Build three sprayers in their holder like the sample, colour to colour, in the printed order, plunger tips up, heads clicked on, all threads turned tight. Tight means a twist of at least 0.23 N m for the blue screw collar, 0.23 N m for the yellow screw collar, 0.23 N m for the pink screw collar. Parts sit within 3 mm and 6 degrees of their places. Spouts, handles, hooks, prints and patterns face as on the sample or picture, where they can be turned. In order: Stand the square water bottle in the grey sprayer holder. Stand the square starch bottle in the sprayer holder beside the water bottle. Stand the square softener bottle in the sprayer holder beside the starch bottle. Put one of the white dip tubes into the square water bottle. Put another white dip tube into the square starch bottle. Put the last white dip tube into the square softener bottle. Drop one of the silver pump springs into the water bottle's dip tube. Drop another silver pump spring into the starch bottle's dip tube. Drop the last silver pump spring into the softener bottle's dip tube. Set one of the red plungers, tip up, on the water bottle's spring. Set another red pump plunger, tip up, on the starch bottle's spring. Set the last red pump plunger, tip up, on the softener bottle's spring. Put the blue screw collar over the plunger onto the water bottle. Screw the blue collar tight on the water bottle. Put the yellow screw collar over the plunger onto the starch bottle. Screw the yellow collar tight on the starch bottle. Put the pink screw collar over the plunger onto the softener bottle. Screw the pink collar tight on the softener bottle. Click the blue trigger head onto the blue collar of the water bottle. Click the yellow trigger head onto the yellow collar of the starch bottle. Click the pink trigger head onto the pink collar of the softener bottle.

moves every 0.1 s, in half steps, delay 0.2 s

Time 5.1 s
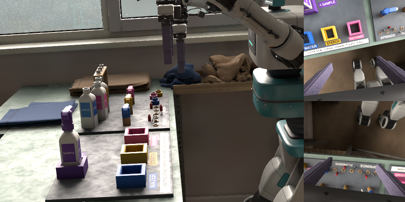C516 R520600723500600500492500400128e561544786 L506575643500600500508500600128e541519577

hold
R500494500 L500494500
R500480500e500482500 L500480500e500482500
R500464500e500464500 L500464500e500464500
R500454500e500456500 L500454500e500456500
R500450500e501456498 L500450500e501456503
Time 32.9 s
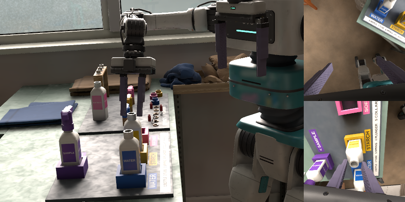C516 R474608608490594468595500470041e477551705 L549568557500600500444500583128e615510523

R480460567511476498500e511480540
R473476590514470497500e516486555
R469486602516468497500e519494558
R469492603517466500500e521496554
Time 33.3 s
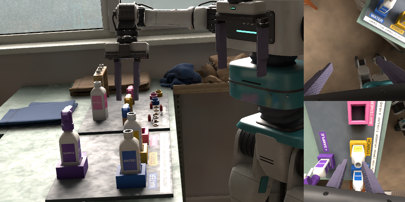C516 R471599620496596473599500485047e478546710 L549569557500600500444500583128e615510523

R467496603516466502500e522496551
R467496603516466502500
R466496605516466502500
R466494605516466504500
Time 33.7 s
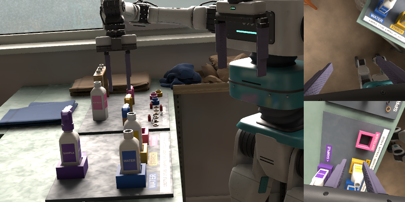C516 R464597642501599484599500510047e483545723 L549568557500600500444500583128e615510523

R465494602516466504500
R463494601515466505500
R462494603514466507500
R464494604516466508500
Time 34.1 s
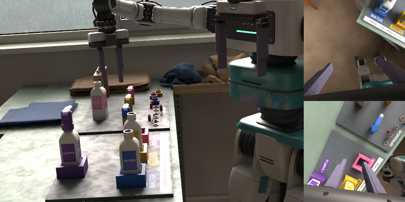C516 R456596665502600495593500536047e488546732 L549568557500600500444500583128e615510523

R465494602516466508500
R463494601514468509500
R461494601511468510500
R461494601511466510500
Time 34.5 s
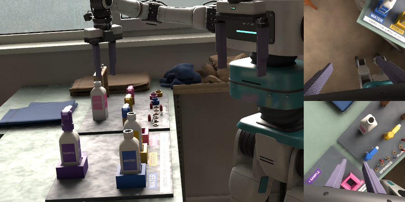C516 R449594688496600506581500558047e495547741 L549568557500600500444500583128e615510523

R461498601513466511500
R462504597512466513500
R469520580509470512500
R477534558505478508500
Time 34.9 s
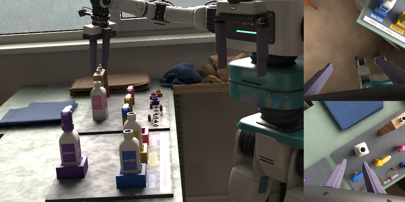C516 R440594711486598512564500577047e503548749 L549568557500600500444500583128e615510523

R486540531504486506500
R494536511503492503500
R500522500501496503500
hold
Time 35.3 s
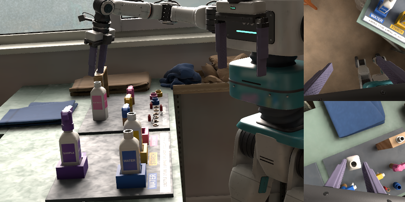C516 R436600721479597513553500585047e511549755 L549568557500600500444500583128e615510523

hold
R500500500
R500502500
R500518500
R500534500
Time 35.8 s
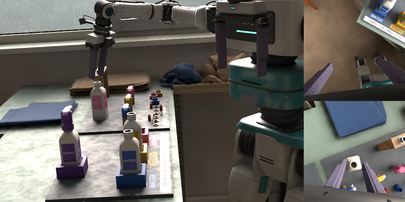C516 R436603722478597513551500586047e512549755 L549568557500600500444500583128e615510523

R500536500
R500530500
R500518500
hold
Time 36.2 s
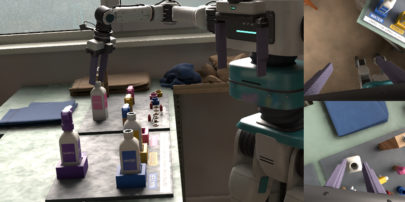C516 R436609722478597513551500586047e513549755 L549568557500600500444500583128e615510523

hold
hold
R500500500500500500474
hold
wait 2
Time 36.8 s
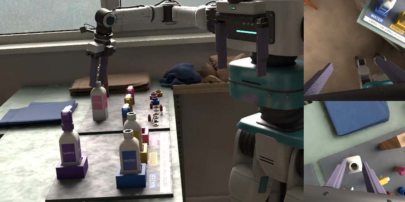C516 R436611722478597513551500586047e513549756 L549568557500600500444500583128e615510523

hold
hold
R500500500500500500495
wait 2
R500486500
R499470496
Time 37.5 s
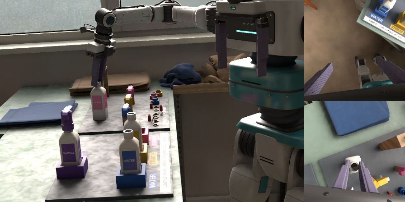C516 R436611722478597513551500586025e513549756 L549568557500600500444500583128e615510523

R497456478500498500500
R496450454
R501456428500496500500
R508468407500496500500
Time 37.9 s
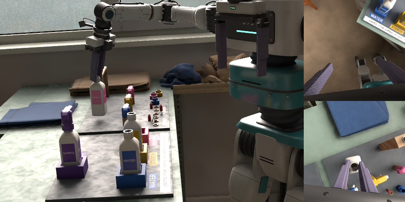C516 R436603718477597513550500586025e511549755 L549568557500600500444500583128e615510523

R520478399500496500500
R531484398500494500500e457490461 Le500500500
R540486402500494500500e462486463
R550484405500494500500
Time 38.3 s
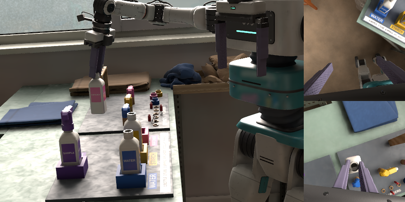C516 R439597698477597512548500588025e502549747 L549568557500600500444500583128e615510523

R557486408499494497500
R559486413499496497500
R564486417501496498500
R570488419500494500500
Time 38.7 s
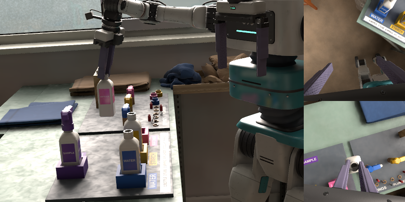C516 R450594677477597512544500590025e493546739 L549568557500600500444500583128e615510523

R572490420498494499500e469482446
R572494426499494497500e471478440
R563508438
R551526455498496499500
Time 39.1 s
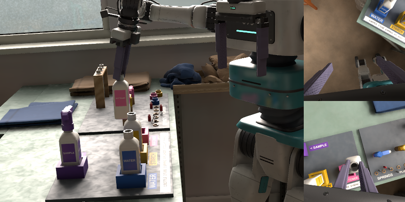C516 R463591661476596511541500591025e485543727 L549568557500600500444500583128e615510523

R529536474
R510534491
R503520499
R500506500
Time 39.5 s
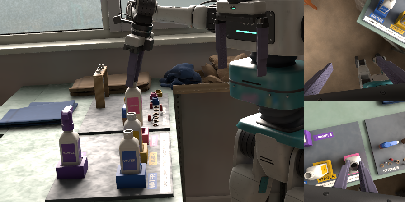C516 R474597651476597510538500592025e481543718 L549568557500600500444500583128e615510523

hold
hold
R500510500502502501500
R500520500
R500526500500502500500
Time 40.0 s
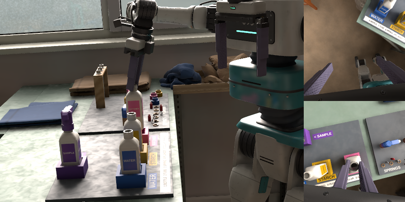C516 R474598651476597510538500592025e481544718 L549568557500600500444500583128e615510523

R500530500
R500536500
R500538500
R500530500
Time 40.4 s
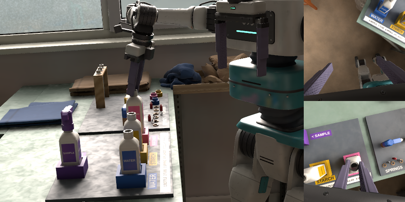C516 R474604651476597510540500592025e481546718 L549568557500600500444500583128e615510523

R500520500
R500510500
hold
hold
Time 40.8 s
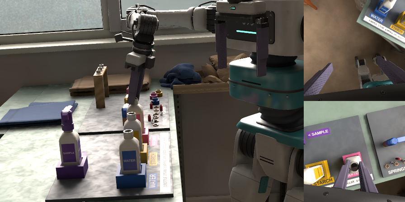C516 R474611651476597510540500592025e481549718 L549568557500600500444500583128e615510523

R499502502500500500516
hold
hold
hold
R500500500
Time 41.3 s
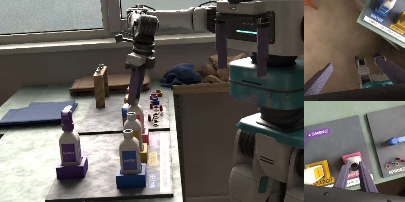C516 R474611651476597510540500592035e481549718 L549568557500600500444500583128e615510523

hold
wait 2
R500482500
R499462504500500500495
R493450519501500503500
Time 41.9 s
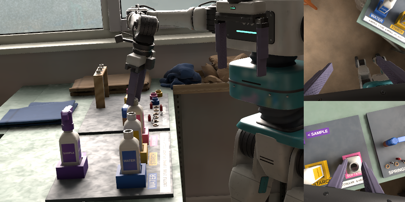C516 R474611651476597511540500592041e481549718 L549568557500600500444500583128e615510523

R485450541503500503500
R475458570502500505500
R464472593502502507500
R462484605504502508500
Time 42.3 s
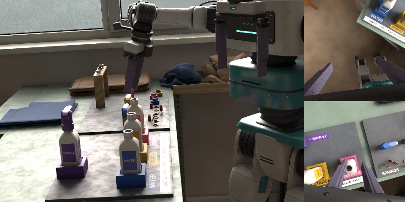C516 R472600657474596511539500592037e483546722 L549568557500600500444500583128e615510523

R462490605504500508500
R462492605504500508500
R462492605506502507500
R462492605506502507500
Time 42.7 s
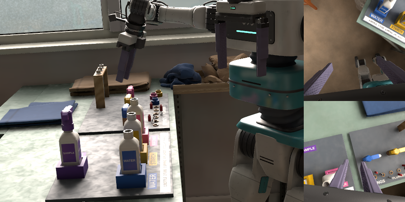C516 R463597680469594513540501592036e496547742 L549568557500600500444500583128e615510523

R462492605504500508500
R462490605504500508500e575516546 Le500500500
R462490605504500508500e568520535
R460492605504500508500
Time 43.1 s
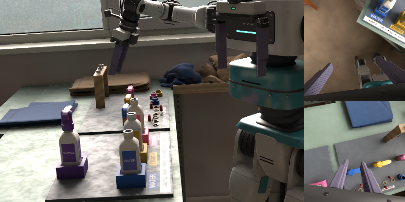C516 R455595704464592516540500591036e513549756 L549568557500600500444500583128e615510523

R462492605505502508500
R462490605505502508500
R462490605504500508500e544510514
R462490605504500508500e536508511
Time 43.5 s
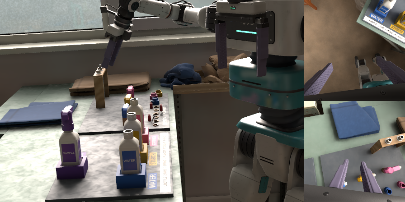C516 R447593727460590518541500591036e527552762 L549568557500600500444500583128e615510523

R462492605504502508500e529504508
R462494603505502508500e518504504
R461500601505500508500e512504502
R467518584504500508500e510504502
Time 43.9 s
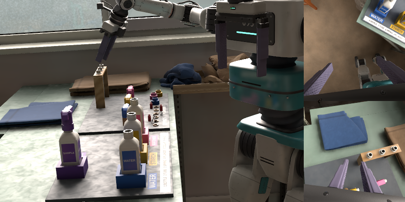C516 R438591750455587520542500591036e535553764 L549568557500600500444500583128e615511523

R477534562502500507500e510506502
R488540534
R494536511
R498522499501502503500
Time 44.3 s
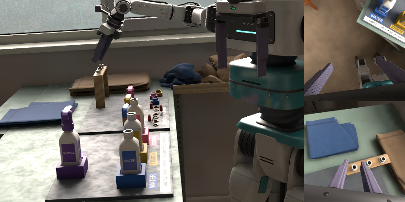C516 R433596767451585522542500591036e537555765 L549568557500600500444500583128e615510523

hold
hold
hold
R500516500
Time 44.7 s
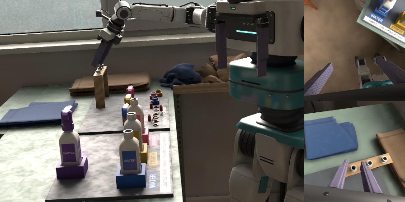C516 R432600768450584523542500591036e539555765 L549568557500600500444500583128e615510523

R500532500
R502532501
R502526501
R501514498
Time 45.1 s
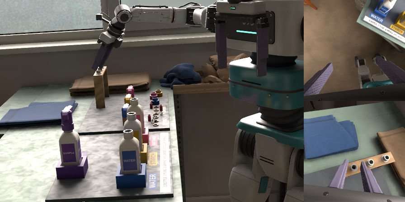C516 R432604768451584523542500591036e539555765 L549568557500600500444500583128e615510523

hold
R500500500
hold
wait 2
R500500500500498500477
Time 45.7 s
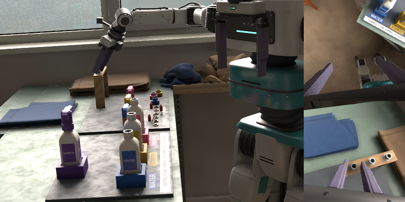C516 R432607768451584523542500591036e540555765 L549568557500600500444500583128e615510523

hold
hold
hold
hold
hold
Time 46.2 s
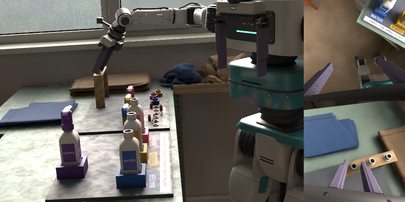C516 R432607768450584522541500591029e540555765 L549568557500600500444500583128e615510523

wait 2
R498500499500500500495
hold
R500500500
hold
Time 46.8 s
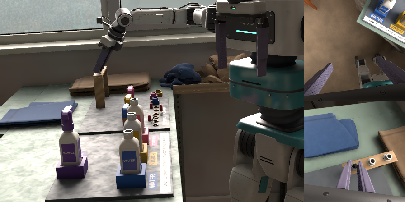C516 R432607768450584522541500591017e540555765 L549568557500600500444500583128e615510523

hold
R500486500
R500466500e498504499
R501442498e488500498
R500422500500498500500e488496498
R500414500e478492496
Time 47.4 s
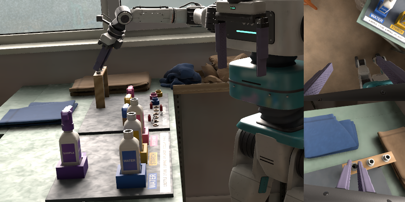C516 R432603768450584522541500591017e539555765 L549568557500600500444500583128e615510523

R498410499500498500500e474492495
R498410499e469494493
R499412497502498501500
R499422491
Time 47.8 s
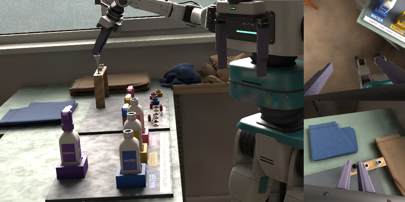C516 R432585768450584521540500592017e536554765 L549568557500600500444500583128e615510523

R495432479501498498500
R488450446500496500500
R484468415500496500500
R486482399500496500500
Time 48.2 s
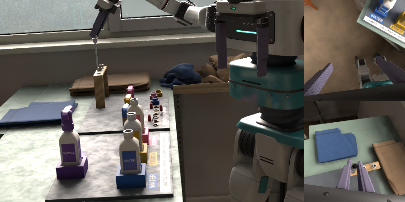C516 R432567765450584521538500592017e528551762 L549568557500600500444500583128e615510523

R490492392500494500500
R497496390500494500500
R502496390500494500500
R506498389498494499500
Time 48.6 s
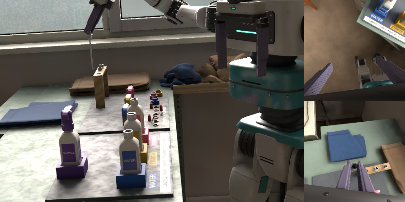C516 R429562744449584519535500594017e518549759 L549568557500600500444500583128e615510523

R510498391498494499500
R515496390500492500500
R518496392500492500500
R520496392498494499500
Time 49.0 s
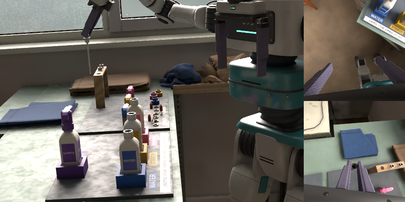C516 R430562720448584517531500595017e509547753 L549568557500600500444500583128e615510523

R523498391498494499500e449486447
R525498392501494498500e448482443
R526496394500494500500e455474443
R528496395498494499500e462462441
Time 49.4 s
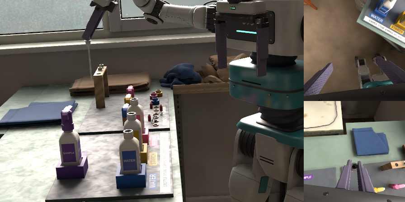C516 R434561696447584514526500596017e497545743 L549568557500600500444500583128e615510523

R530496394498494499500e466458441
R532496395500494500500e467460433
R532498395500492500500e472458430
R532498395498492499500e481448429
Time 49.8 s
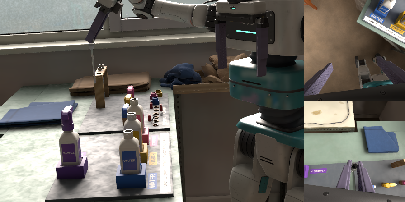C516 R440560672447584513522500597017e488538730 L549568557500600500444500583128e615510523

R534496395498494499500e489440430
R536496396498494499500e498434425
R536496396498494499500e507430424
R536496396498492499500e516430421
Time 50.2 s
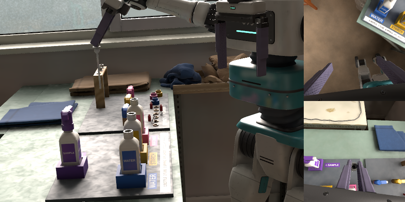C516 R447559649446584510518499598017e483526713 L549568557500600500444500583128e615510523

R536496396498492499500e518442415
R536496396500494500500e514462409
R536496396500494500500e513480405
R536496396498494499500e517488406
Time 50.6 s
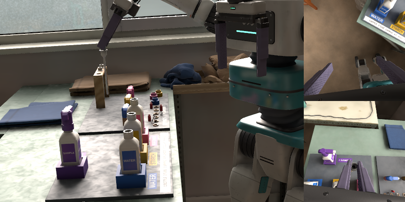C516 R455558626446584508513499599017e485512695 L549568557500600500444500583128e615510523

R536498396498492499500e521492408
R534496395497492501500
R532496395499494502500
R532500395499494502500
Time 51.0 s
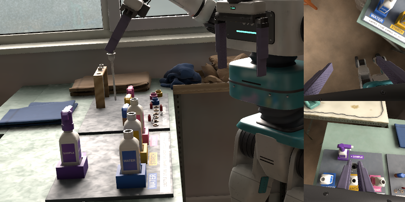C516 R463558603446584506509499600017e489508673 L549568557500600500444500583128e615510523

R530506396497494501500
R522518410497494501500e540516425
R515530429499494502500e534518442
R508538460
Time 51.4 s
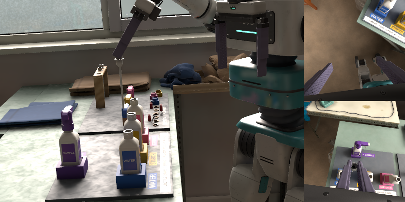C516 R470558579446584503505499600017e498510651 L549568557500600500444500583128e615510523

R501536485498498499500
R499522497
hold
hold
